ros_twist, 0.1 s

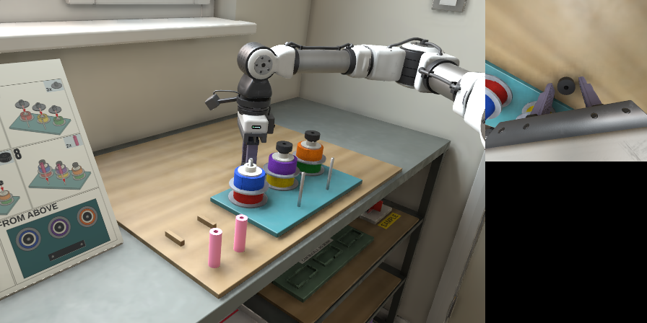R 704 43 27, 0 0 -100, 76 -65 0, 48. Base. Camera 185 676 404, 59 -70 -41, -74 -67 7

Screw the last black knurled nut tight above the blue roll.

twist: {linear: {x: 0.000, y: 0.000, z: 0.000}, angular: {x: 0.00, y: 0.00, z: 0.00}}
gripper: {position: 0.021}
cmd_vel: {linear: {x: 0.000, y: 0.000}, angular: {z: 0.00}}
